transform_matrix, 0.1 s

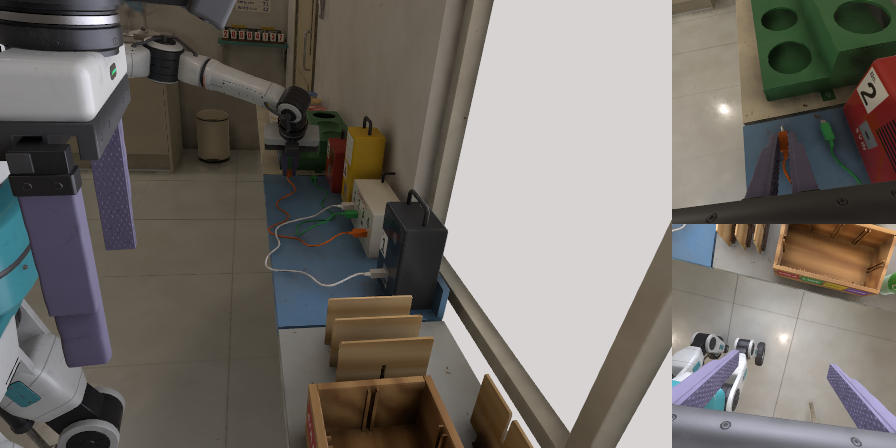R 301 -360 278, 0 0 -100, 0 -100 0, 128. L 589 470 36, 9 57 -82, 99 -14 1, 13. Base. Camera 378 -673 488, 26 85 -46, 96 -25 8
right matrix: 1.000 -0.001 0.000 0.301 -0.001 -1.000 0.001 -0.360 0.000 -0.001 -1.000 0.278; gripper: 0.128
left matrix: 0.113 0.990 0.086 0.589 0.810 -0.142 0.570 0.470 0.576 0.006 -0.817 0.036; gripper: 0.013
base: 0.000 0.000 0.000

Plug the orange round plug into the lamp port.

left matrix: 0.272 0.942 0.198 0.586 0.771 -0.337 0.541 0.454 0.576 0.006 -0.817 0.072; gripper: 0.000
